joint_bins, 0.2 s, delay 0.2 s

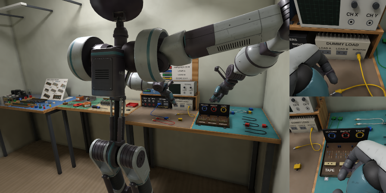R joints 43 106 -60 128 100 -28 42, 415 -412 1045, -16 57 -80, 94 -17 -31, 10, tips 24 37 134, 26 79 135, 9 54 92. L joints 81 29 -96 108 33 -63 122, 636 -122 940, 0 -53 -84, -95 -27 18, 10, tips 24 -37 133, 26 -79 135, 8 -55 92. Torso joints 553. Base. Camera -743 -476 1383, 88 41 -24, 41 -91 -6

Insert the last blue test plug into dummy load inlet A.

128 128 128 128 128 128 128 21 128 128 128 128 128 128 128 128 128 136 143 113 129 138 171 85 21 128 128 128 128 128 128 128 128 128 128 128 128 128
